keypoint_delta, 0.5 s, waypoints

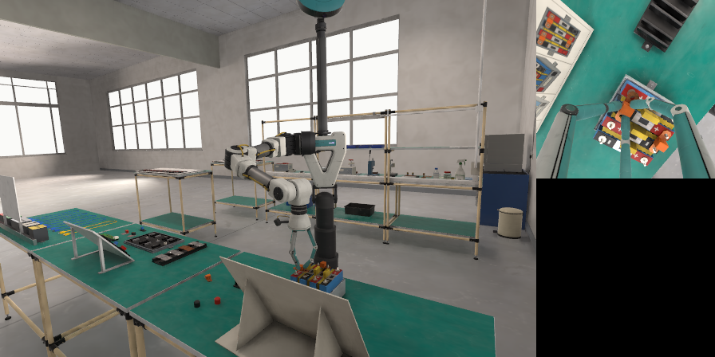R 102 482 1042, 0 100 -1, 58 1 82, 17, tips 0 -14 199, 14 7 199, -13 7 199. Base. Camera 622, -1 14 99, 100 4 0

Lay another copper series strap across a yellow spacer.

R499510497506499515489499491t500503499i493497498m507497498 B500500500
